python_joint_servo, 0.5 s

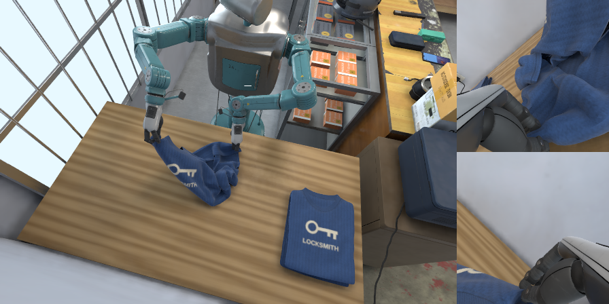R joints 119 32 -95 72 70 -62 46, 719 -201 286, 21 0 -98, 98 1 21, 0, tips 12 39 125, 22 48 125, 1 51 124. L joints 106 17 -114 109 48 -83 118, 524 66 37, 5 2 -100, -96 -29 -6, 2, tips 16 -32 125, 21 -50 126, 6 -50 125. Torso joints 228. Base. Camera 1117 143 1045, -48 -9 -87, -25 97 4
right.servo_j([2.083, 0.554, -1.660, 1.259, 1.216, -1.082, 0.805])
right.gripper.move(0.000)
right.move_thumb(0.012, 0.039, 0.125)
right.move_index(0.022, 0.048, 0.125)
right.move_middle(0.001, 0.051, 0.124)
left.servo_j([1.845, 0.297, -1.991, 1.895, 0.844, -1.456, 2.063])
left.gripper.move(0.002)
left.move_thumb(0.016, -0.032, 0.125)
left.move_index(0.021, -0.050, 0.126)
left.move_middle(0.006, -0.050, 0.125)
torso.move(0.228)
base.move(0.000, 0.000, 0.000)

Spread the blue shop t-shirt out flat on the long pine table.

right.servo_j([2.176, 0.652, -1.680, 1.426, 1.248, -1.140, 0.859])
right.move_thumb(0.021, 0.080, 0.102)
right.move_index(0.017, 0.022, 0.110)
right.move_middle(0.005, 0.040, 0.118)
left.servo_j([2.013, 0.404, -1.915, 2.001, 0.992, -1.471, 1.934])
left.gripper.move(0.000)
left.move_thumb(0.021, -0.076, 0.102)
left.move_index(0.018, -0.023, 0.110)
left.move_middle(0.005, -0.037, 0.118)
